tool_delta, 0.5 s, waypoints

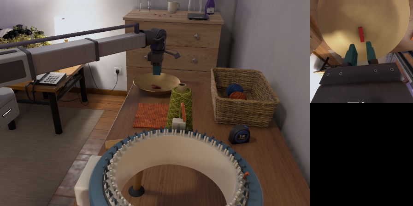R 21 491 1255, 0 100 0, -13 0 -99, 26. Base. Camera 591, 1 47 88, 100 -2 0

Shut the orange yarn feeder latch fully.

R500500372 B500500500
